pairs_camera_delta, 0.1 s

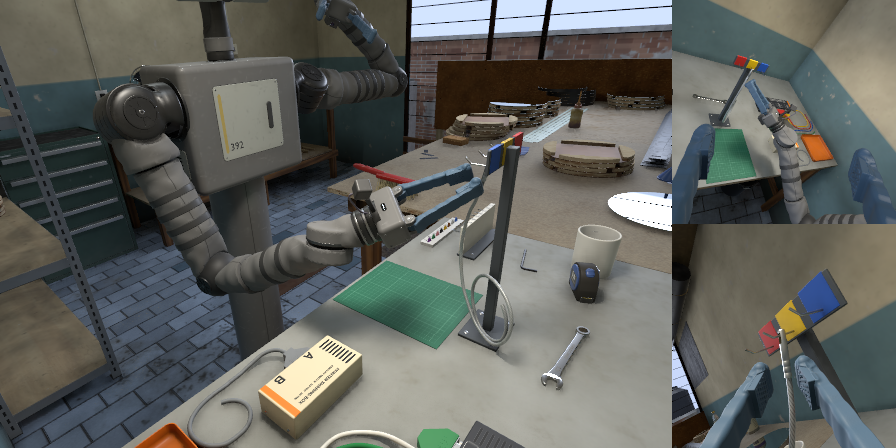R 213 -69 637, 90 -40 -18, 15 67 -73, 23. L 27 -479 951, 18 68 -71, -89 -20 -42, 124. Camera 495, -5 -91 -42

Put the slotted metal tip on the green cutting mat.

R: position x=+16 y=+0 z=+0 rotation rx=+0.1 ry=+0.0 rz=+0.1 | L: position x=+0 y=+0 z=+0
